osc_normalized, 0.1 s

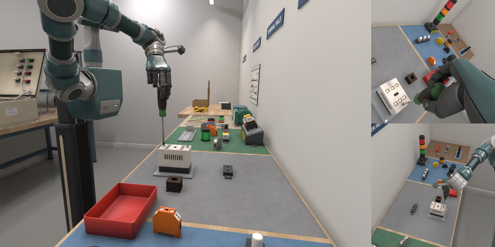R 432 -131 262, 2 -5 -100, 57 -82 6, 24, tips 14 25 125, 23 63 124, 6 66 124, -10 43 56, -22 42 51. Base. Camera 712 -770 302, -30 94 -19, 95 30 0

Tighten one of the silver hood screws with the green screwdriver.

[0.000, 0.002, 0.005, 0.005, -0.004, -0.279, 0.81, 0.000, 0.000, 0.000, 0.000, 0.000, 0.000, 0.000, 0.000, 0.000, 0.000, 0.000, 0.000, 0.000, 0.000, 0.000, 0.000, 0.000, 0.000]
